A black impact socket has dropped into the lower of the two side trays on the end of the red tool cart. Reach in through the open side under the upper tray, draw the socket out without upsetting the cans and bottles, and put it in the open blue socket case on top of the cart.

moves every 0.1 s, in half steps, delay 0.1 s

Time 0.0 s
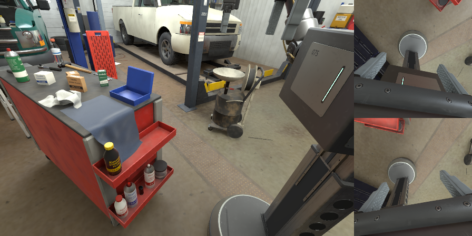C533 R555516458500600500519500598110e614450482 L563509359500600500518500598110e565444294

hold
R500502500 L500502500
R500506500e500506500 L500506500e500506500
R500514500e500514500 L500514500e500514500
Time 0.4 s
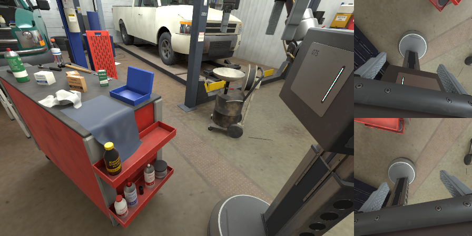C533 R555516458500600500518500598110e614450482 L563510359500600500518500598110e565444294

R500520500e499522498 L500520500e502522499
R500528500e499528498 L500528500e502528499
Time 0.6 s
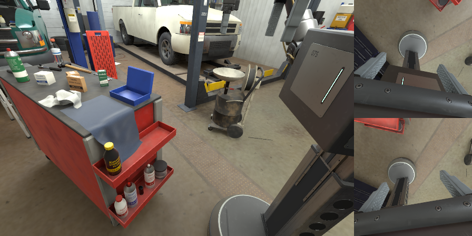C533 R555517458500600500518500598110e614451482 L563511360500600500518500598110e565445294

R499534498e499534498 L500534500e502536499
R500542500e500542500 L500542500e500542500
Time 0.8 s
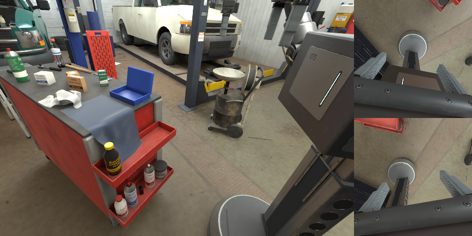C533 R555521458500600500518500598110e614456482 L563514360500600500518500598110e565450294

R500546500e501546502 L500548500e498546501
R500554500e499550504 L500554500e494550500
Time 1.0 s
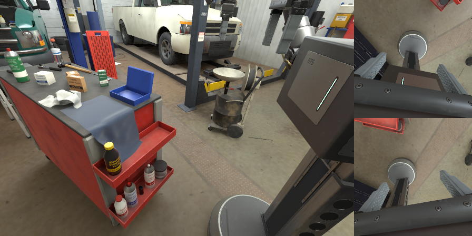C533 R555524458500600500518500598110e614458482 L563518360500600500518500598110e565452294

R500556500e498552507 L500556500e491552499
R500554500e499550504 L500552500e494550500
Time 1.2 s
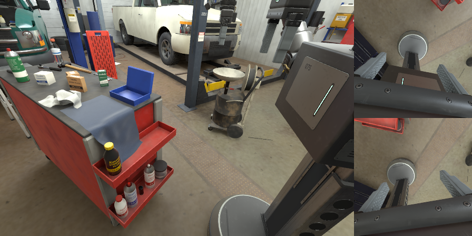C533 R555529458500600500518500598110e614463482 L563523360500600500519500598110e565457294

R500546500e501546502 L500546500e499546498
R502542499e502544499 L502542499e502544499
